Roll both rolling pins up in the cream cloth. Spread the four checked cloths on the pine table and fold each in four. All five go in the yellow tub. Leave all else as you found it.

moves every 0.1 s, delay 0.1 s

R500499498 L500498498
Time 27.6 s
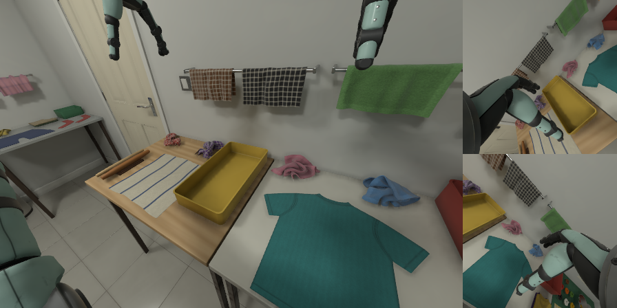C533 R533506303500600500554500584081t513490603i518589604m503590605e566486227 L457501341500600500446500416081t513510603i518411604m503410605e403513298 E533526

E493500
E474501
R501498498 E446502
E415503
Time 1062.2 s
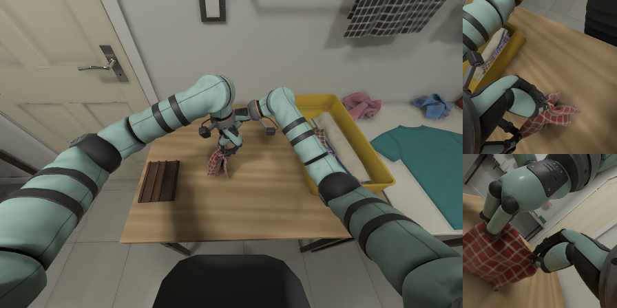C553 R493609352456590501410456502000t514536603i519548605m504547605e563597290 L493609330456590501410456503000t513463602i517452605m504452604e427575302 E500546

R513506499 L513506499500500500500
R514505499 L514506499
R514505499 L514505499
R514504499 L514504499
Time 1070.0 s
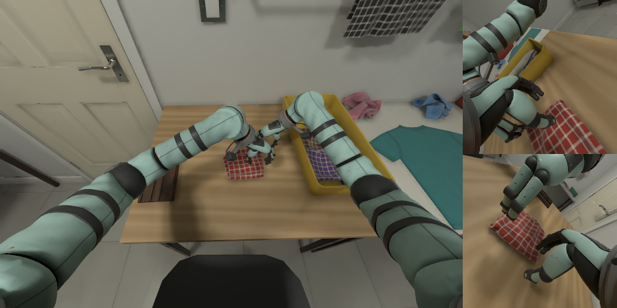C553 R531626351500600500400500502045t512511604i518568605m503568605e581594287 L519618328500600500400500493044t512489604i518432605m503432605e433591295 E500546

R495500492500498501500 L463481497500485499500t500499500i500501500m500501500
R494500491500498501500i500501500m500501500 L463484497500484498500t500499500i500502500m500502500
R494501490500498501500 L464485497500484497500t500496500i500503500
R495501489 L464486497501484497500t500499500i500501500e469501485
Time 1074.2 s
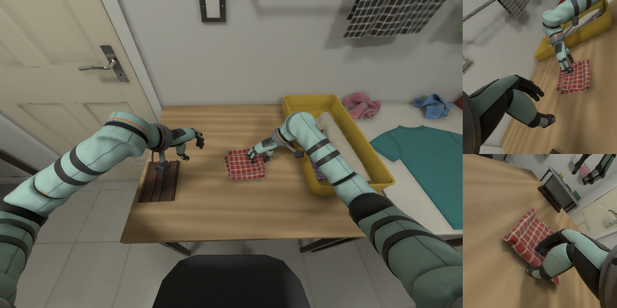C553 R526636341498600500400498499033t513519604i518563605m503565605e582603280 L470601326509599510437513424040t513487604i518434605m503434605e389588275 E500546

R500499499t500501500
Rt500508499i500495500m500498500
Rt501514497i500492498m500496499
Rt500499500i500498500m500496500
Rt500503500i500496500
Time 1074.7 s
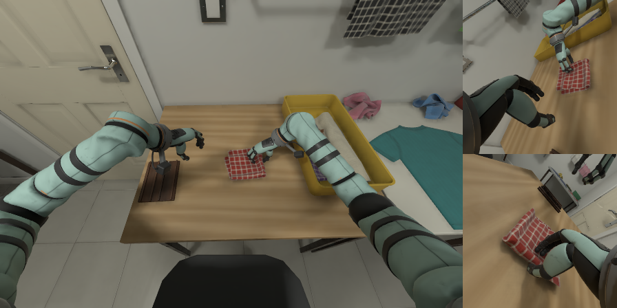C553 R526636341498600500400498499025t513524603i518559605m503563605e582603280 L470601326509599510437513424040t513487604i518434605m503434605e389588275 E500546

Rt501508498i500493499m500496499
R500499499t502519494i499487496m500493498
Rt502520493i499486496m500492498
hold
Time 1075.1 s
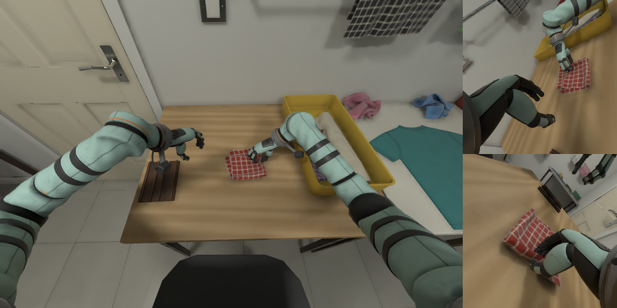C553 R526636341498600500400498499010t514532601i518551603m503558604e582603280 L470601326509599510437513424040t513487604i518434605m503434605e389588275 E500546

Rt500507498i500495499
R500499499t500503500i500496500m500499501
Rt500500501i500498500m500500501
Rt499498501i500499500m500500501
Rt499498501i500499500m500500501
R501500499t499496502i500501501
Rt499492503i500503502
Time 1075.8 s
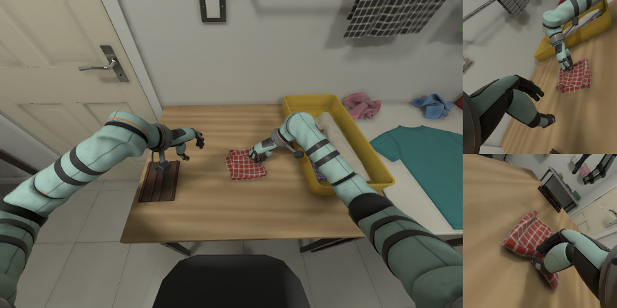C553 R525637341498600500400498499003t513535602i517548604m503552604e582603280 L470601326509599510437513424040t513487604i518434605m503434605e389588275 E500546

Rt500497501i500502501m500501501
Rt501504499i500499500m500499500
R500499499t501511496i500495498m500497499
Rt500500501i501500501m500499501
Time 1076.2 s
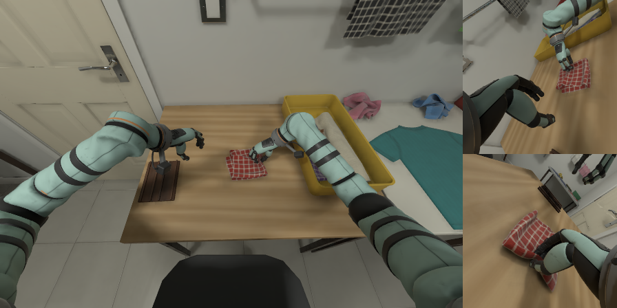C553 R526636341498600500400498499007t513531604i517549604m503552604e582603280 L470601326509599510437513424040t513487604i518434605m503434605e389588275 E500546

Ri501500501m500497501
R501499499m500497501
Rt501508497i500495498m500497499
Rt502520492i499489495m500494497
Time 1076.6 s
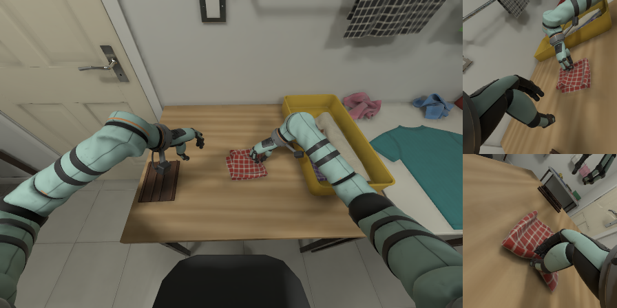C553 R526636341498600500400498499004t513531604i518547605m503549605e582603280 L470601326509599510437513424040t513487604i518434605m503434605e389588275 E500546

Rt504529484i498482491m501491495
Rt504529483i498481490m501491496
R500499499
Rm500494497
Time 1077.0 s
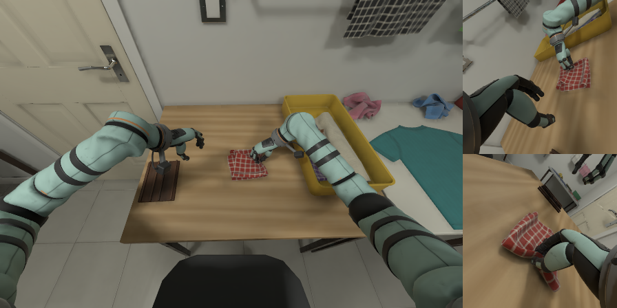C553 R526636341498600500400498499000t513536603i518546604m504545603e582603280 L470601326509599510437513424040t513487604i518434605m503434605e389588275 E500546

Rt504529483
hold
Rm500493497
Ri498480490
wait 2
R500498499
R500497500
R500496500
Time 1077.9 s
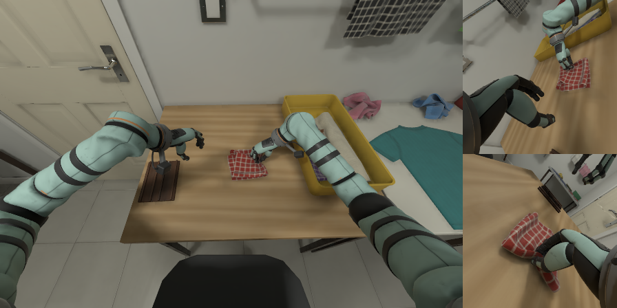C553 R526636341499600500400499499000t513536603i517546604m503544603e582603280 L470601326509599510437513424040t513487604i518434605m503434605e389588275 E500546

R500495499
R500494498
R501492499
R501491499
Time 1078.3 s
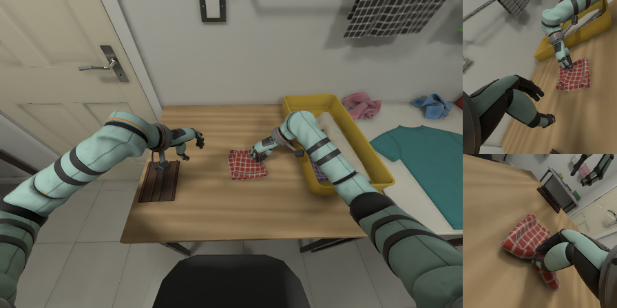C553 R526635341499600500400499499000t513536603i517546605m503544603e582602280 L470601326509599510437513424040t513487604i518434605m503434605e389588275 E500546

R500489499
R500488499
R500486499
R500486499
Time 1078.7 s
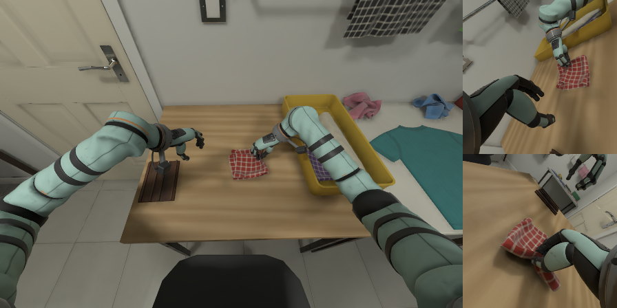C553 R526630341499600500400499499000t513536603i517546605m503544603e583600281 L470601326509599510437513424040t513487604i518434605m503434605e389588275 E500546

R501491499
hold
R500498499
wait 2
R499494499
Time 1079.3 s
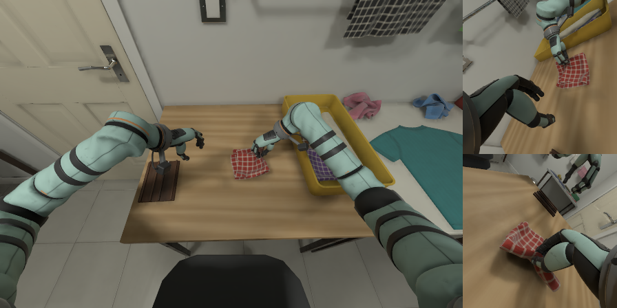C553 R526627341499600500400499499000t513536603i517546605m503544603e584599282 L470601326509599510437513424040t513487604i518434605m503434605e389588275 E500546

R499490499500500501500
R498487500500501501500
R497484500
R497483499500502501500
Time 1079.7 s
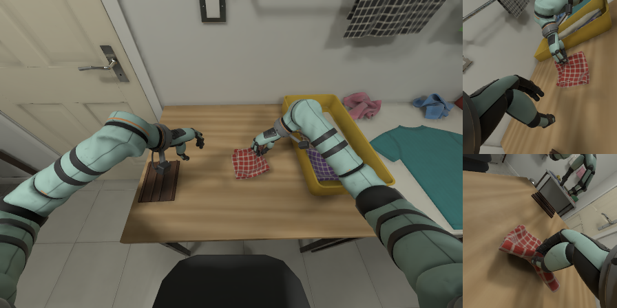C553 R525624341498600500400498500000t513536603i517546605m503544603e585598283 L470601326509599510437513424040t513487604i518434605m503434605e389588275 E500546

R497482499500503501500
R497482500500503501500
R497483501500503501500
R496483501500505501500
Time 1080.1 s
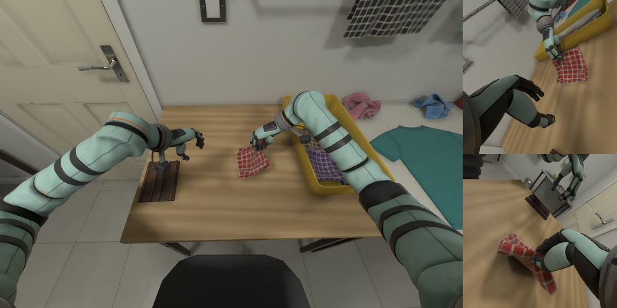C553 R523617341497600500400497504000t513536603i517546605m503544603e586595285 L470601326509599510437513424040t513487604i518434605m503434605e389588275 E500546

R496483501500506501500
R497483502500506501500e497497504
R497483503500506501500
R498484503500507501500
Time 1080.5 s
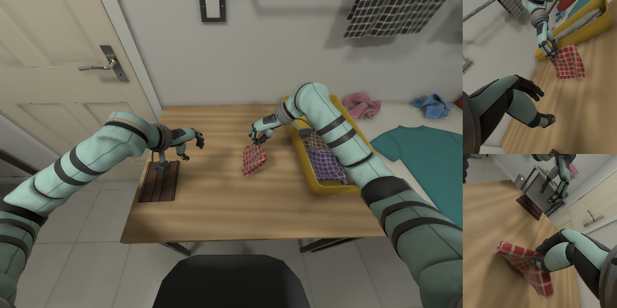C553 R522611342495600500401495511000t513536603i517546605m503544603e586592286 L470601326509599510437513424040t513487604i518434605m503434605e389588275 E500546

R500484503500508501500
R502484504501508501500
R502484506501509501500i499479489
R502484507501510502500
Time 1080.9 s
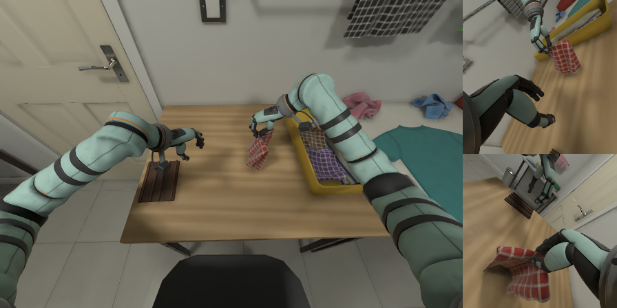C553 R522603345494600501403494523000t513536603i517546605m503544603e587590288 L470601326509599510437513424040t513487604i518434605m503434605e389588275 E500546

R503485507501510502500
R504488506500508501500
R503491504500506500500
hold
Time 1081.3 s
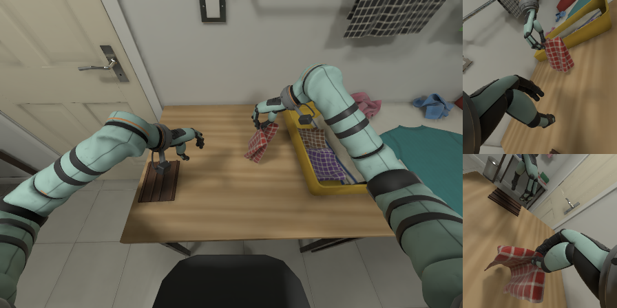C553 R523597348492600503407492537000t513536603i517546605m503544603e588587289 L470601326509599510437513424040t513487604i518434605m503434605e389588275 E500546

hold
R501498499
hold
hold
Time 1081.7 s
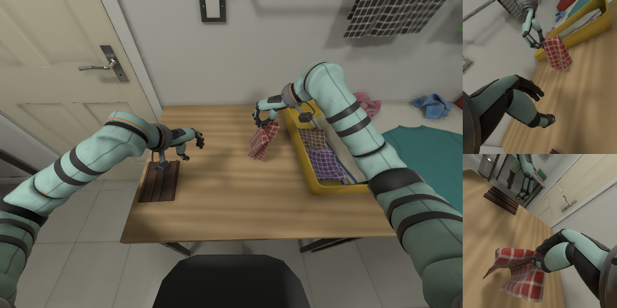C553 R523596349492600503408492539000t513536603i517546605m503544603e589587289 L470601326509599510437513424040t513487604i518434605m503434605e389588275 E500546

hold
hold
hold
hold
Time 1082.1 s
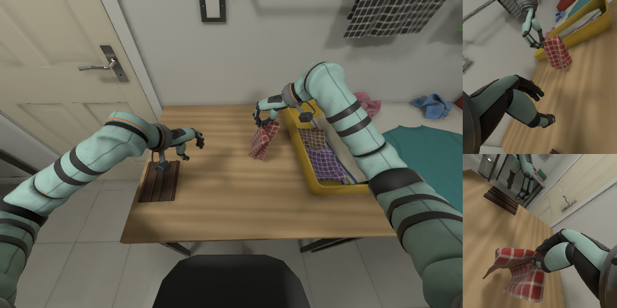C553 R523596349492600503408492539000t513536603i517546605m503544603e589587289 L470601326509599510437513424040t513487604i518434605m503434605e389588275 E500546

hold
hold
hold
hold
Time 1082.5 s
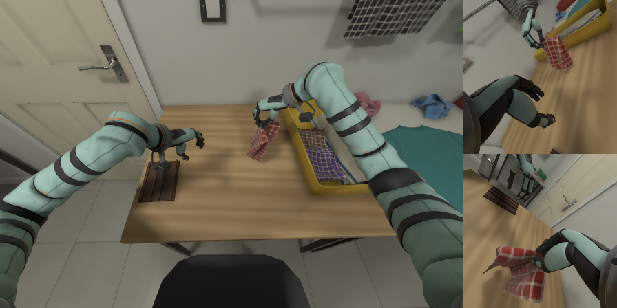C553 R523596349492600503408492539000t513536603i517546605m503544603e589587289 L470601326509599510437513424040t513487604i518434605m503434605e389588275 E500546

hold
R502494503501504501500
R505488509501507502500
R509483513501510503500
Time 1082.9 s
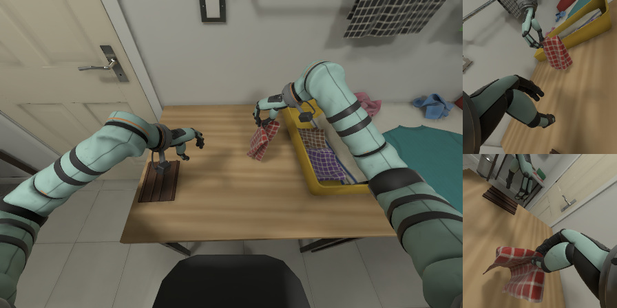C553 R523595349492600504409491541000t513536603i517546605m503544603e589586289 L470601326509599510437513424040t513487604i518434605m503434605e389588275 E500546

R512480516502513503500
R514480517502513502500
R514481517502513502500e500494504
R515485517502513502500
